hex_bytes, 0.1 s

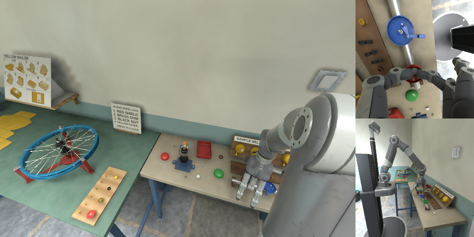R 351 677 351, -4 100 -6, -53 -8 -85, 7, tips 0 -17 158, 30 100 174, 0 14 161, -30 100 174. Base. Camera 734, 0 62 78, 100 0 0

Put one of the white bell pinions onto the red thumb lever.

7ED7FA7F58157FF852E718008008008008497D88008008008008477D3800800800
